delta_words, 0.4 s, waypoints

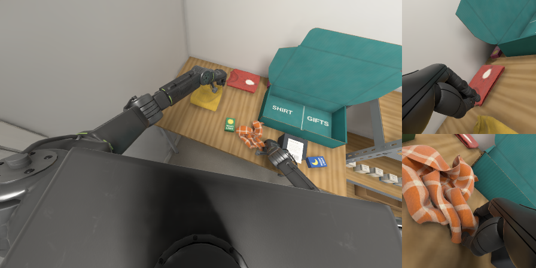R 355 727 233, 1 100 3, 38 -3 92, 3, tips 14 37 99, 17 51 103, 4 55 104, -11 55 102, -23 58 92. L 116 566 552, 23 95 20, -73 31 -61, 0, tips 12 -41 100, 21 -40 105, 4 -43 105, -11 -42 102, -23 -44 92. Base. Camera 1538, 0 91 41, 100 0 0

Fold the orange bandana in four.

R right 1 down 2 away 3 tipaway 0 close 3t500506499i500495500m500494500r500495500l500495499 L right 0 tipaway 0t497501500i501499501m500500500r500500500l500500500 B500500500
